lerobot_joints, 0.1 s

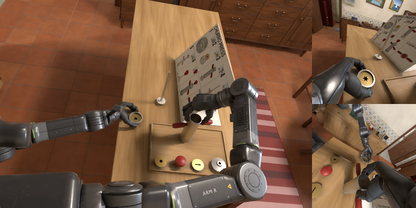R joints 31 77 -17 71 111 -94 -81, 378 -538 149, 0 0 -100, 34 94 0, 47, tips 15 15 125, 24 76 126, 6 78 126, -10 41 66, -21 39 60. L joints 56 -14 -86 54 17 -29 108, 476 -323 19, -7 -76 -64, -100 9 0, 59, tips 15 -9 124, 23 -83 125, 6 -83 125, -9 -40 66, -21 -39 60. Torso joints 339. Base. Camera -114 -191 888, 59 -21 -78, -13 -98 17
{"right_j1.pos": 30.7, "right_j2.pos": 76.6, "right_j3.pos": -17.4, "right_j4.pos": 70.5, "right_j5.pos": 111.4, "right_j6.pos": -93.7, "right_j7.pos": -81.1, "right_grip.pos": 49, "right_thumb_x.pos": 14.9, "right_thumb_y.pos": 15.4, "right_thumb_z.pos": 124.6, "right_index_x.pos": 23.8, "right_index_y.pos": 76.5, "right_index_z.pos": 125.9, "right_middle_x.pos": 6.3, "right_middle_y.pos": 77.6, "right_middle_z.pos": 125.7, "right_ring_x.pos": -9.7, "right_ring_y.pos": 40.6, "right_ring_z.pos": 65.6, "right_little_x.pos": -21.1, "right_little_y.pos": 38.9, "right_little_z.pos": 59.6, "left_j1.pos": 55.9, "left_j2.pos": -14.5, "left_j3.pos": -85.6, "left_j4.pos": 54.5, "left_j5.pos": 17.3, "left_j6.pos": -28.6, "left_j7.pos": 107.9, "left_grip.pos": 61, "left_thumb_x.pos": 15.2, "left_thumb_y.pos": -9.2, "left_thumb_z.pos": 124.5, "left_index_x.pos": 23.3, "left_index_y.pos": -83.2, "left_index_z.pos": 125.5, "left_middle_x.pos": 6.5, "left_middle_y.pos": -82.7, "left_middle_z.pos": 125.3, "left_ring_x.pos": -9.5, "left_ring_y.pos": -40.0, "left_ring_z.pos": 66.2, "left_little_x.pos": -20.8, "left_little_y.pos": -38.9, "left_little_z.pos": 59.6, "t1.pos": 338.9, "forward.pos": 0.0, "left.pos": 0.0, "turn_left.pos": 0.0}

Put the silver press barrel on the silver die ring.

{"right_j1.pos": 30.7, "right_j2.pos": 76.6, "right_j3.pos": -17.4, "right_j4.pos": 70.5, "right_j5.pos": 111.4, "right_j6.pos": -93.7, "right_j7.pos": -81.2, "right_grip.pos": 31, "right_thumb_x.pos": 16.4, "right_thumb_y.pos": 31.4, "right_thumb_z.pos": 121.2, "right_index_x.pos": 23.4, "right_index_y.pos": 67.4, "right_index_z.pos": 123.9, "right_middle_x.pos": 6.3, "right_middle_y.pos": 69.0, "right_middle_z.pos": 123.1, "right_ring_x.pos": -9.8, "right_ring_y.pos": 40.6, "right_ring_z.pos": 65.0, "right_little_x.pos": -21.0, "right_little_y.pos": 39.3, "right_little_z.pos": 58.6, "left_j1.pos": 55.9, "left_j2.pos": -14.5, "left_j3.pos": -85.6, "left_j4.pos": 54.4, "left_j5.pos": 17.3, "left_j6.pos": -28.6, "left_j7.pos": 107.9, "left_grip.pos": 58, "left_thumb_x.pos": 15.2, "left_thumb_y.pos": -10.6, "left_thumb_z.pos": 124.5, "left_index_x.pos": 23.3, "left_index_y.pos": -79.9, "left_index_z.pos": 125.5, "left_middle_x.pos": 6.0, "left_middle_y.pos": -84.3, "left_middle_z.pos": 125.2, "left_ring_x.pos": -9.5, "left_ring_y.pos": -39.9, "left_ring_z.pos": 66.1, "left_little_x.pos": -21.3, "left_little_y.pos": -38.9, "left_little_z.pos": 59.7, "t1.pos": 338.9, "forward.pos": 0.0, "left.pos": 0.0, "turn_left.pos": 0.0}
